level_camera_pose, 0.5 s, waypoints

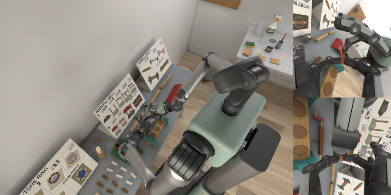R 53 1118 683, -63 74 22, -72 -67 17, 8, tips 0 -15 129, 23 77 145, 0 10 131, -23 78 145. L 51 1121 662, 47 16 87, 66 -72 -22, 2, tips 0 12 128, 23 -95 135, 0 -8 130, -23 -95 135. Base. Camera 1295, 1 81 59, 100 -1 0
R513779421437574522428433517008t500500500i500500500m500500500r500500500 L513780415547516587566428478002t500500500i500500500m500500500r500500500 B500500500

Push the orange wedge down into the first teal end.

R517774421437574523428433517028t500489501i500515493m500512500r500515492 L512780414547516587566428478000t500489494i500514508m500518488r500514508
